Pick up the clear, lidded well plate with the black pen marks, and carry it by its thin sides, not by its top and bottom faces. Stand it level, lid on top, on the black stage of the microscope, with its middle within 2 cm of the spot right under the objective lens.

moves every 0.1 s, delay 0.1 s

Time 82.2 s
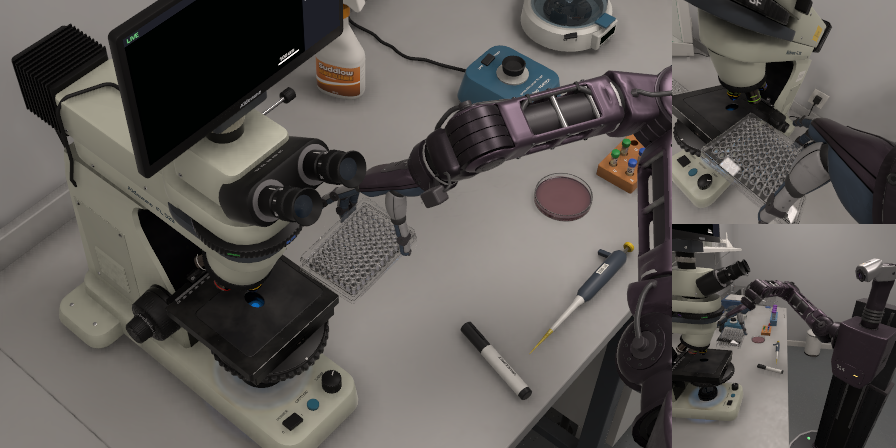C550 R508769465482595474415498553081t507494604i521613589m500583606r486581602l470601574e598740488

R480503475500499500500e474491497
R484503480e482483493
R488504485501499500500t495536501
R494504491503499500500
R498504496504500500500
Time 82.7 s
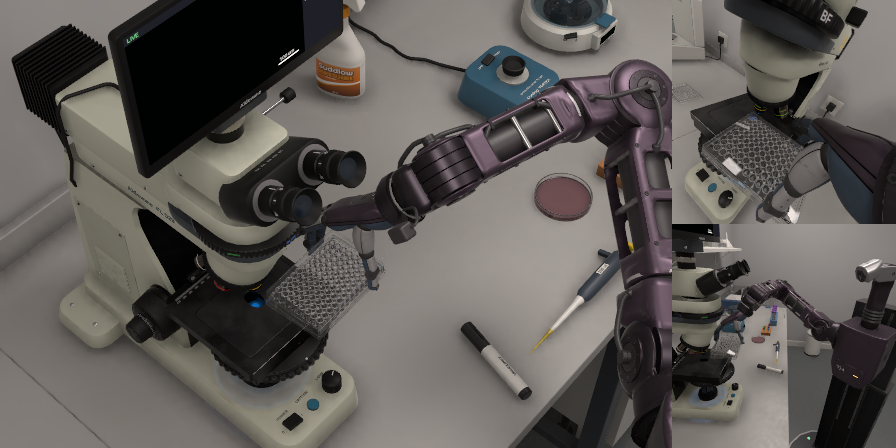C550 R498771454483595475414498550081t510494604i521613589m500583606r486581602l470601574e585735487

R500504498503500500500
R500504498503500500500
R500503498503500500500t494536501
hold
hold
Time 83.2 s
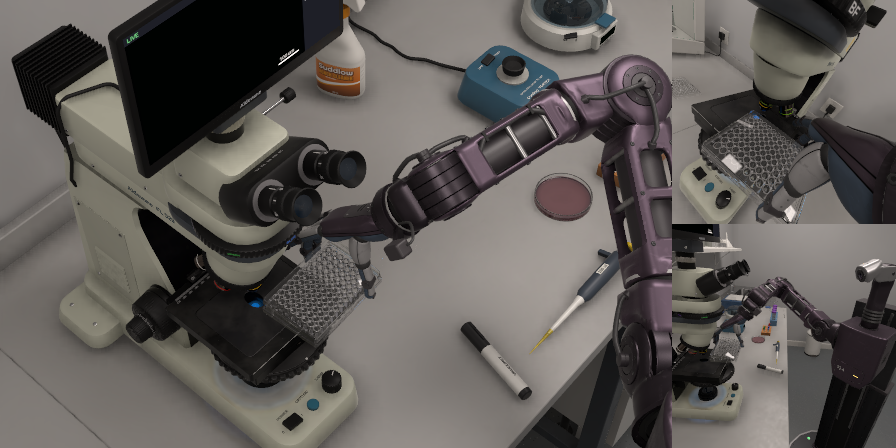C550 R498773453483596480414495550081t510494604i521613589m500583606r486581602l470601574e584733486

Rt485509499m500507500r500504501
Rt492494497m499515497r498515497
Rt498493498m499519495r498519494
Rt513491499m499518494r497518492
Rt512494500m501506499r500513494
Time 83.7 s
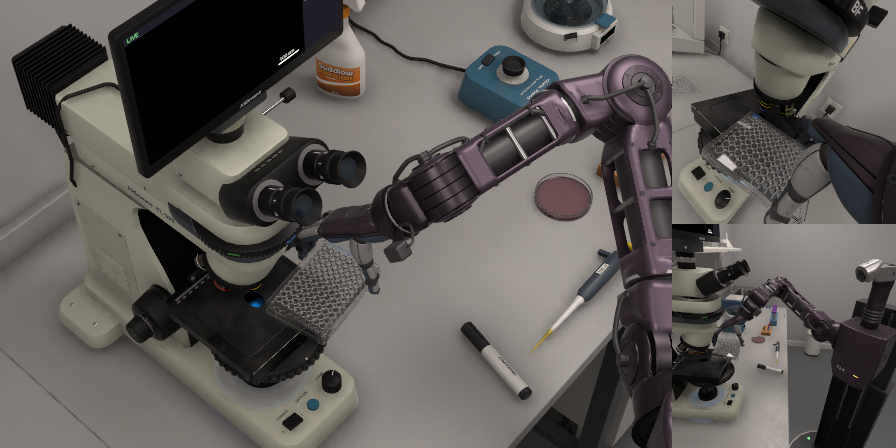C550 R498773453483597480414495550081t502491602i521613589m499596603r485594600l470601574e584733486

Rt506497500m503498502r502504499
Rm504494503r504498502
Rm503495502r503496503
Rt499500500
Rr501498501
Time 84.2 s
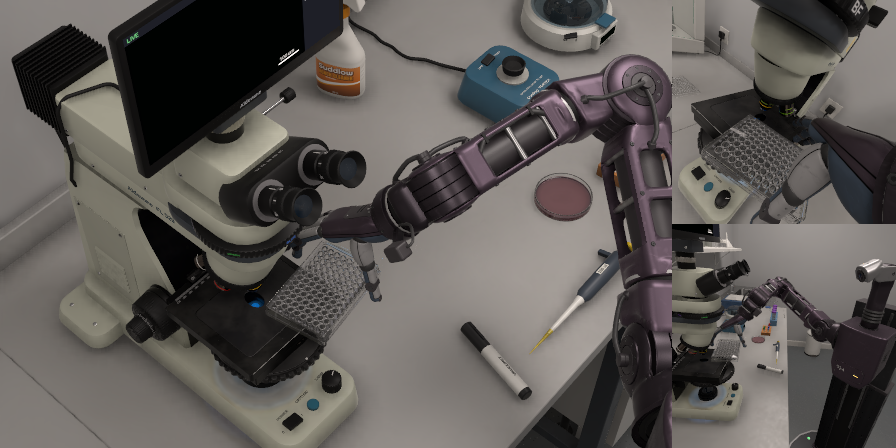C550 R498773453483597480414495550081t512485602i521613589m503599604r487603598l470601574e584733486

Rr501499500
hold
hold
hold
R500500499
hold
R501500499
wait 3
R503500507496499503500
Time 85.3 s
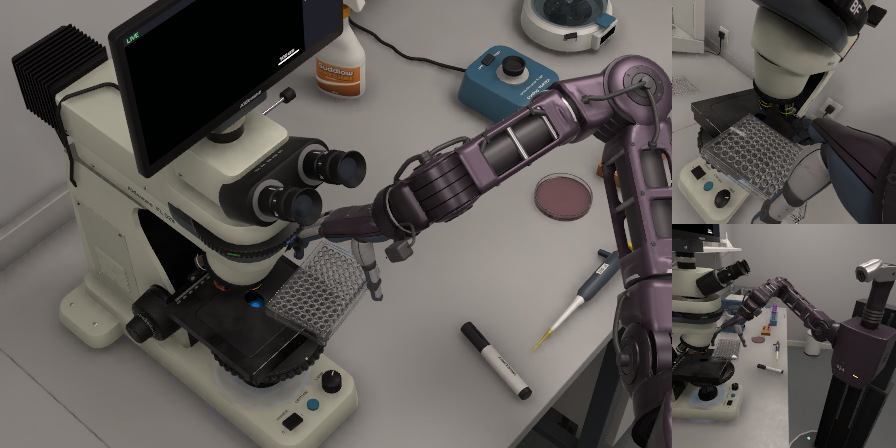C550 R498773453483597480414495550081t511485601i521613589m503598604r488601598l470601574e584734486

R507501514492498506500
R508501515491497507500
R507501512493498505500
R504500507495499503500
hold
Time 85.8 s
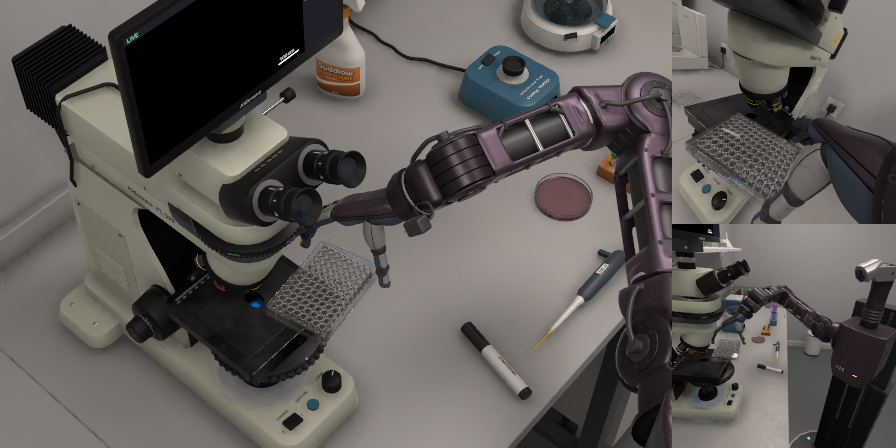C550 R501774459476592469413493548081t511485601i521613589m503598604r488601598l470601574e593744490

hold
hold
hold
Rt501507503m500493502
Rt500508502m500492502
